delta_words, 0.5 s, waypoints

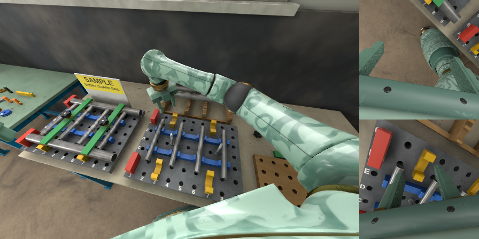R -56 394 400, 13 99 7, 88 -15 45, 50. L -393 197 109, 1 100 0, 97 -1 26, 110. Base. Head -15 51. Camera 524, 0 77 63, 100 0 0

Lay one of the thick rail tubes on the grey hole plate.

R right 46 up 19 away 116 tipaway 7 ccw 37 tipright 6 L right 0 tipaway 0 B500500501
